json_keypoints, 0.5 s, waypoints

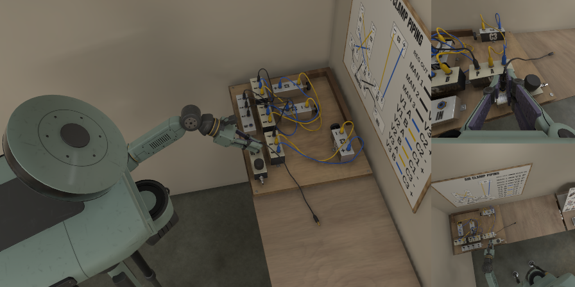R 645 164 99, 69 -48 -55, -56 -83 3, 11. Base. Camera 244 -646 1326, 19 58 -80, 88 -45 -12
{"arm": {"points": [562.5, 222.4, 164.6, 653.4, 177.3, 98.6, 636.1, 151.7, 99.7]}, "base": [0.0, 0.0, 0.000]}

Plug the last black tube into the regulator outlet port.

{"arm": {"points": [560.8, 223.9, 146.8, 649.7, 173.4, 83.1, 638.6, 156.8, 83.9]}}
